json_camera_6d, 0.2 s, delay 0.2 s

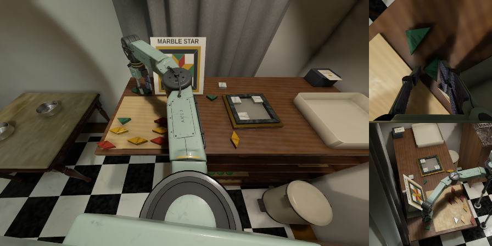R -243 -211 761, 0 62 79, 57 -64 51, 45. Base. Camera 1302, 0 -61 -79
{"arm": {"position": [-0.243, -0.211, 0.761], "rotation": [-0.819, -0.451, 0.355, 0.573, -0.645, 0.506], "gripper": 0.045}, "base": [0.000, 0.000, 0.000]}

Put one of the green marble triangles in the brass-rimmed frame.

{"arm": {"position": [-0.243, -0.211, 0.761], "rotation": [-0.819, -0.451, 0.355, 0.574, -0.645, 0.505], "gripper": 0.000}, "base": [0.000, 0.000, 0.000]}
